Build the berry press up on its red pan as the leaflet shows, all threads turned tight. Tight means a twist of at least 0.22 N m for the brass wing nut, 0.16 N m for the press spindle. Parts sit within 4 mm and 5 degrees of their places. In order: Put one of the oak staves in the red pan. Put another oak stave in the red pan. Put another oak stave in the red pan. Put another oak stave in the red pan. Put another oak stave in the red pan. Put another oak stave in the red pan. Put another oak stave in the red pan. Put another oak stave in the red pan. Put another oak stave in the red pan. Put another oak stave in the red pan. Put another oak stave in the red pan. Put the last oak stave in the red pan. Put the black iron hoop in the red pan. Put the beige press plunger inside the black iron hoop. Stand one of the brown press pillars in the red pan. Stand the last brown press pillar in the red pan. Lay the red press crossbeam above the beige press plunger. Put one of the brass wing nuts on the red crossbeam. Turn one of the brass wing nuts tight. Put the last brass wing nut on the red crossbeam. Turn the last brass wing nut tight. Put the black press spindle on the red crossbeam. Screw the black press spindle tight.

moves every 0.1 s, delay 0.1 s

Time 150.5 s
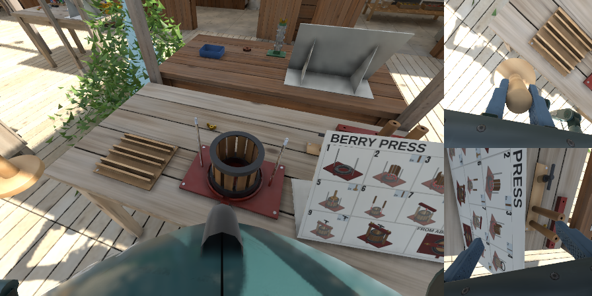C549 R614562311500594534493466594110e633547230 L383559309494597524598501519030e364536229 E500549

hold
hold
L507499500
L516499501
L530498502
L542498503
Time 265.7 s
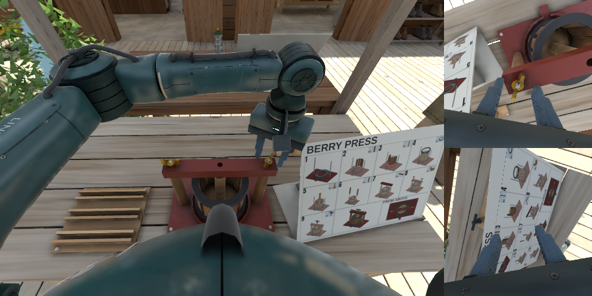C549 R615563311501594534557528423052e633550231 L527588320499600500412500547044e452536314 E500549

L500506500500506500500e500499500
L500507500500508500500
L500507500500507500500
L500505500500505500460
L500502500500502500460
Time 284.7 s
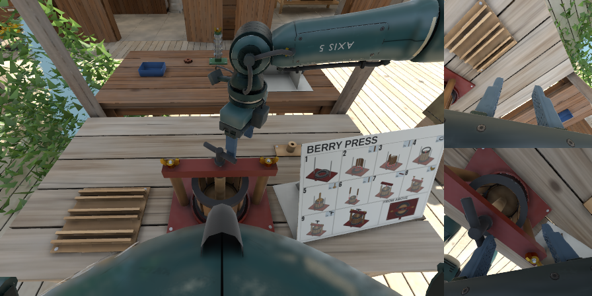C549 R510582326499600501555499584072e582515308 L383562310499594533435474571046e365537223 E500549

R477501493
R475501503
R477501512
R482501519
R491501523
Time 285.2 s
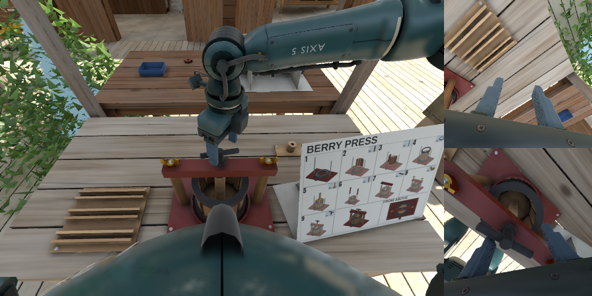C548 R499583325500600501554500584072e572515311 L383562310499594533435474571046e365537223 E500549

R500501523
R510502520
R518502515
R524502506e519497495
R526501497
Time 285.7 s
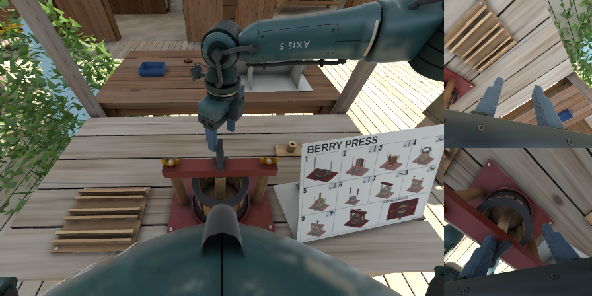C548 R501584335500600500555500584072e571518312 L383562310499594533435474571046e366537223 E500549

R523501488
R518501482
R509501477
R500501476
R490501480
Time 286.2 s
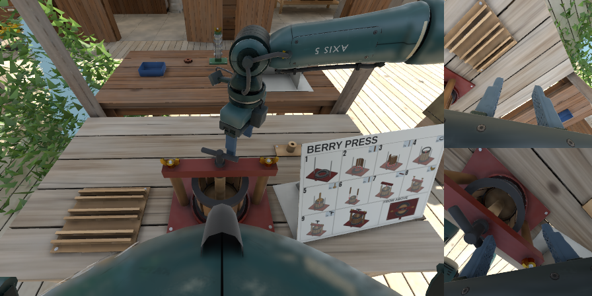C549 R510584328499600501555499584072e581516308 L383562310499594533435474571046e365537223 E500549

R482501485
R476501494
R475501501500497500500
R481501502500485500500
R489500500500473500500
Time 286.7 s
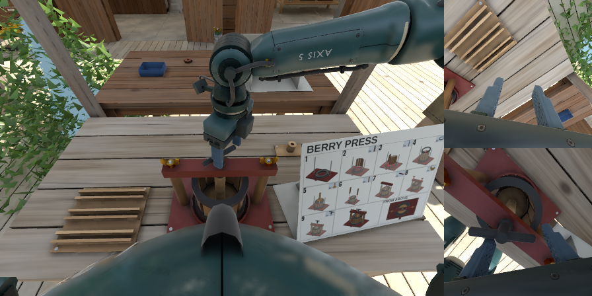C548 R502585323500600501553499585072e574515310 L383562310499594533435474571046e365537223 E500549

R495500498500466500500
R497500497500467500500
R498500498500479500500
hold
R500500500500499500500
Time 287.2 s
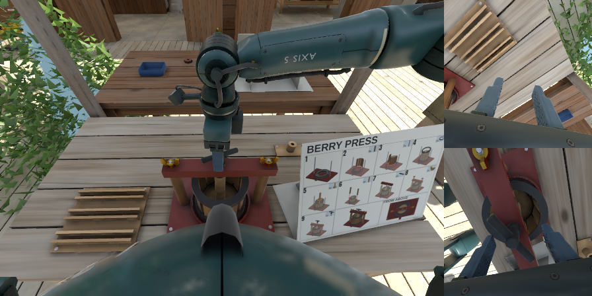C549 R498585322500600501506499600072e571518312 L383562310499594533435474571046e365537223 E500549

hold
R500500500500498500500
R500500498500486500500e500500500
R499500497500472500500
R500500496500465500500
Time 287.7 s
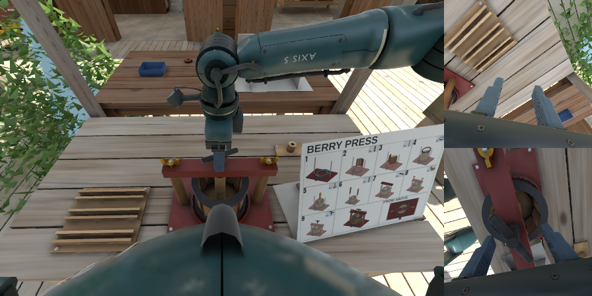C549 R498585322500600501497499600072e571518312 L383562310499594533435474571046e365537223 E500549

R500500496500467500500
R501500497500479500500
hold
R500500500
hold
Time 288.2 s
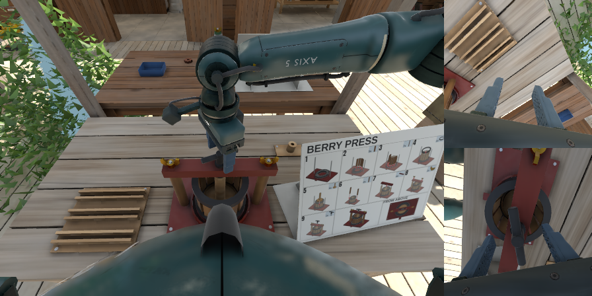C548 R498585320500600501454499589072e571520312 L383562310499594533435474571046e365537223 E500549

R500500500500501500472
R500502500500503500500
R500503500500505500500
R500504500500505500500
R500504500500505500460
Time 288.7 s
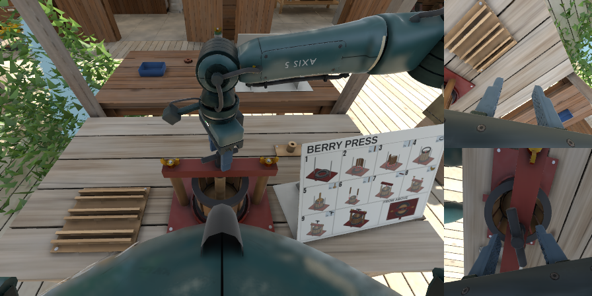C549 R498586320500600501459499591050e571520312 L383562310499594533435474571046e365537223 E500549

R500503500500504500460
R500501500500502500464
Re500496499
hold
hold
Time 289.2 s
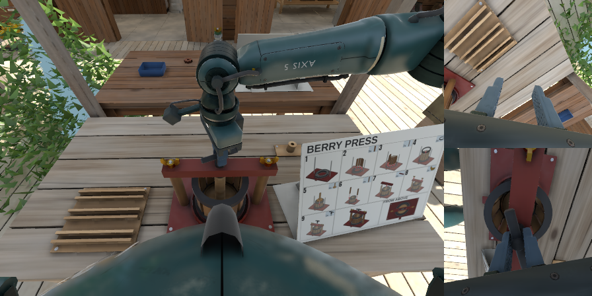C548 R498587320500600501463499593018e571520312 L383562310499594533435474571046e365537223 E500549

R500500500500502500500
R499500500500516500500
R499500501500532500500
R500500501500540500500
R500500501500539500500
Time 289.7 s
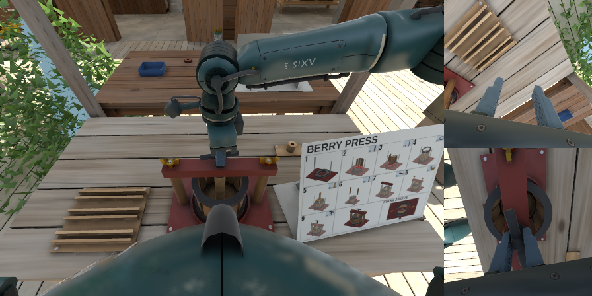C548 R498587320500600501491499600018e571519312 L383562310499594533435474571046e365537223 E500549

R500500501500526500500
hold
R500500501500503500500
hold
hold
R500500501500504500500
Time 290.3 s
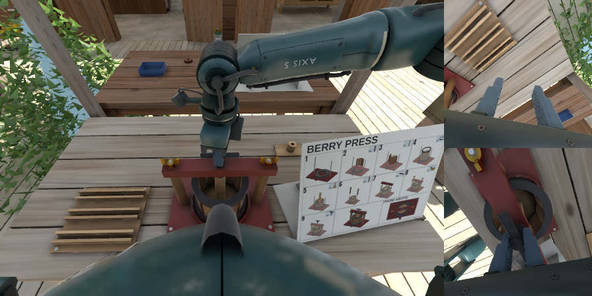C548 R498587320500600501520499598018e571518312 L383562310499594533435474571046e365537223 E500549

R500500501500506500500
hold
R499500501500504500500
hold
hold
R499500501500503500528
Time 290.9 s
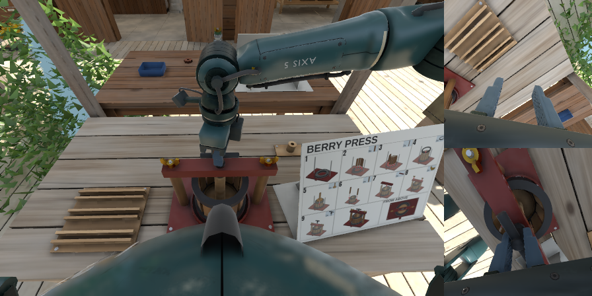C548 R498587320500600501523499597018e571518312 L383562310499594533435474571046e365537223 E500549

hold
R500500500
hold
hold
hold
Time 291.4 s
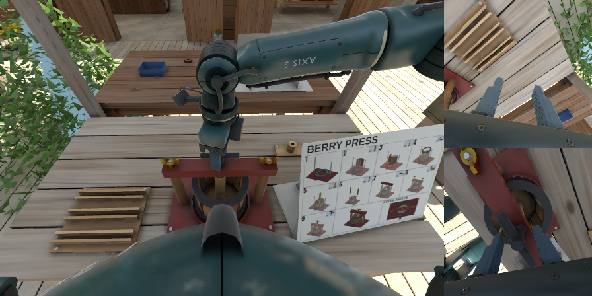C548 R498587320500600501526499597046e571518312 L383562310499594533435474571046e365537223 E500549

R500497500
R500490500
R501479500500501500500
R504467500
R514466499501504501500
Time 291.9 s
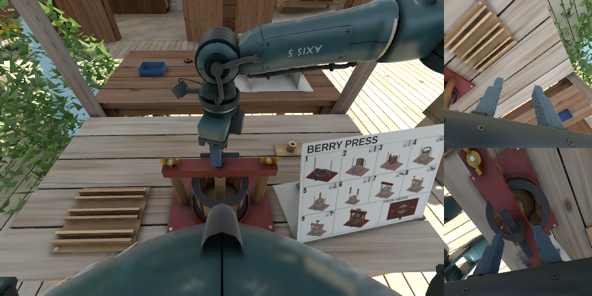C549 R498581320500600501527499596046e571516311 L383562310499594533435474571046e365537223 E500549

R529474497502508502500
R542485496503512502500e544490481
R549492496504515502500e550494476
R552495496504516503500e553499471
R554496496503516503500
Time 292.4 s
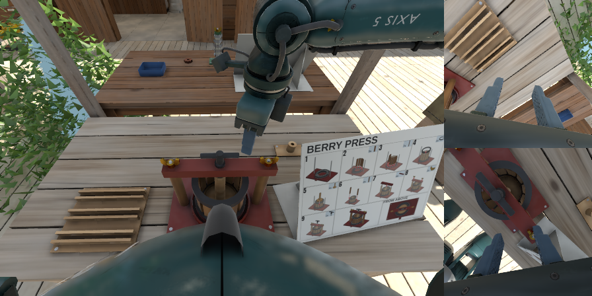C549 R517570319497600507545495589046e589510303 L383562310499594533435474571046e365537223 E500549

R554496496503515502500
R554496496504515502500
R554496496504516502500
R554496495504516502500
R554496496504516502500
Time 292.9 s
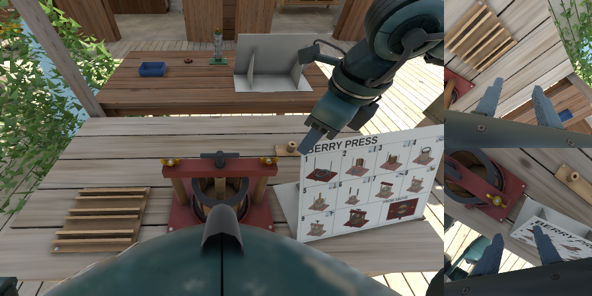C548 R546568316494599515569493572046e616515282 L383562310499594533435474571046e365537223 E500549

R554495496504516502500
R555495496503516502500
R555496496504516502500
R555496496504516502500
R555495496504515502500
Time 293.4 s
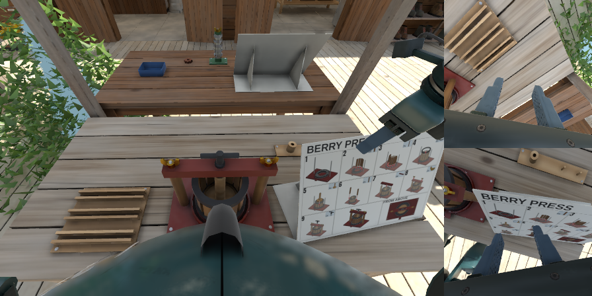C549 R575566314495597524587492548046e632529255 L383562310499594533435474571046e365537223 E500549

R555495497504515502500
R555496496504516502500e500524463
R554496496504516502500e498523470
R551496496503515502500e498520475
R542496497503512502500e497513483
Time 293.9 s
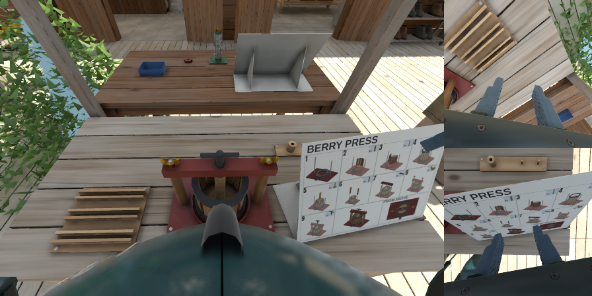C548 R604564311498595532598495521046e634542234 L383562310499594533435474571046e365537223 E500549

R529498498502508501500
R516498500501505500500
R506500500
hold
R500500500
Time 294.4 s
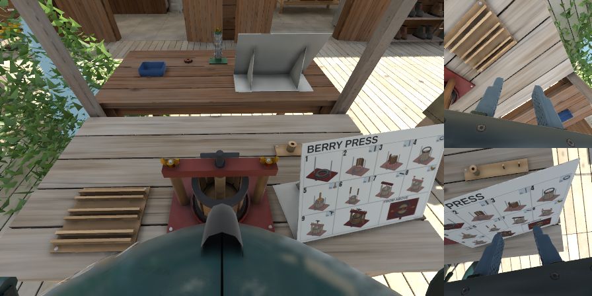C549 R615563310500594534599496510046e633546228 L383562310499594533435474571046e365537223 E500549

hold
hold
hold
hold
hold
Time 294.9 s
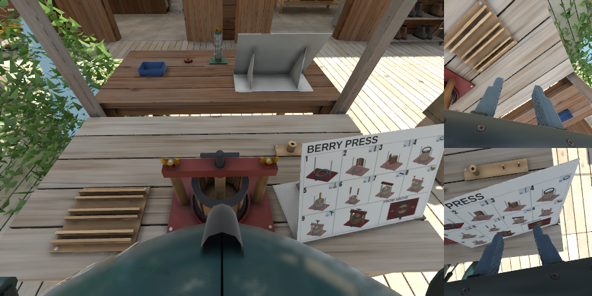C549 R615563310500594534599496510046e633546228 L383562310499594533435474571046e365537223 E500549

hold
